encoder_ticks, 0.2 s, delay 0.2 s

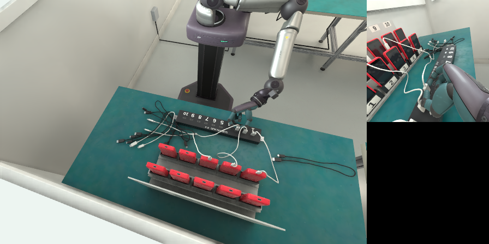R joints -99 98 -63 95 22 35 162, 505 239 54, 81 4 -59, 8 -100 3, 4, tips 18 32 107, 19 59 109, 7 45 62, -10 43 55, -22 42 51. Torso joints 747. Base. Camera 865 135 754, -42 -18 -89, -29 96 -6
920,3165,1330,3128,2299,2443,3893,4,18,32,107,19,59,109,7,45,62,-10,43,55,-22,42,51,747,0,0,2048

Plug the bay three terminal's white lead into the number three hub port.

917,3163,1337,3140,2307,2414,3892,0,18,41,103,20,49,104,7,45,62,-11,43,55,-22,42,51,747,0,0,2048
